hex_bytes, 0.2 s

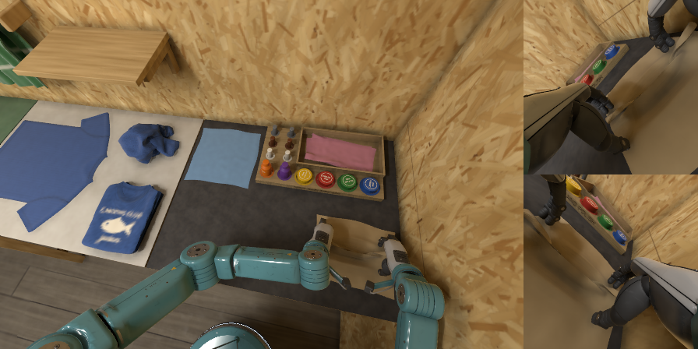R 315 763 118, 5 100 3, 26 -4 96, 63, tips 15 8 125, 21 86 125, 4 86 125. L 136 763 167, 1 100 4, -36 4 -93, 64, tips 15 -7 124, 21 -86 125, 4 -86 125. Base. Camera 781, -5 88 48, 100 6 0

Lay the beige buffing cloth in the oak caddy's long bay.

80080080080080080090180186B80080078480080078B8007FF80380B7EA7EF801903800786800800882800800874801800800800
